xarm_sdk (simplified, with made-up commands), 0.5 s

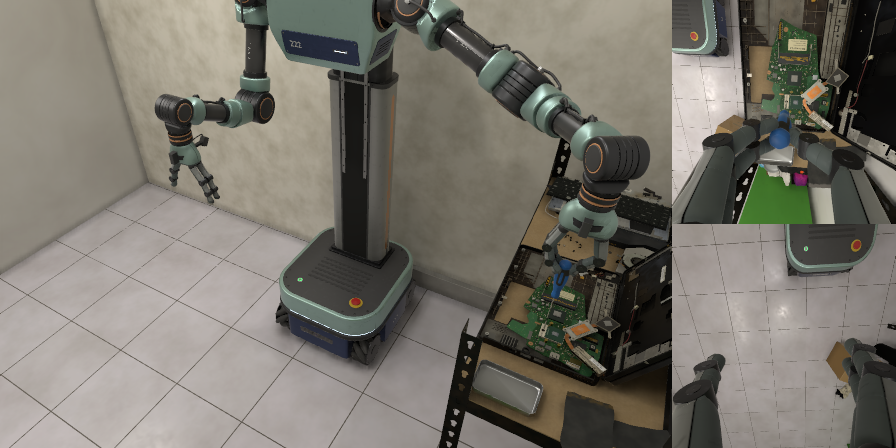R 433 -237 785, 0 0 -100, 0 100 0, 126, tips 0 -75 146, 12 74 147, -12 74 147. L 410 713 903, 0 -6 -100, 0 100 -6, 9, tips 0 12 145, 12 -14 146, -12 -15 146. Camera 1206 705 1537, -67 -42 -61, -51 86 -2
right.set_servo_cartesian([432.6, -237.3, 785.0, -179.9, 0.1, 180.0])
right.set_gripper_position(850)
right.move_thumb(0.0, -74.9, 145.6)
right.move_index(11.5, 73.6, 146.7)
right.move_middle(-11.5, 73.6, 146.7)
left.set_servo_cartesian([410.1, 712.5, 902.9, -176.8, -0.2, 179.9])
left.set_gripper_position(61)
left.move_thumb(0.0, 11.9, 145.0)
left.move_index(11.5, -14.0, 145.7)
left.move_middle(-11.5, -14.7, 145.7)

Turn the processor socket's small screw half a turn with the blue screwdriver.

right.set_servo_cartesian([432.8, -236.9, 785.0, -179.9, 0.1, 180.0])
left.set_servo_cartesian([410.9, 713.1, 906.2, -176.8, -0.2, 179.9])
left.set_gripper_position(0)
left.move_thumb(0.0, -11.0, 133.1)
left.move_index(11.5, 6.1, 135.9)
left.move_middle(-11.5, 6.9, 135.2)
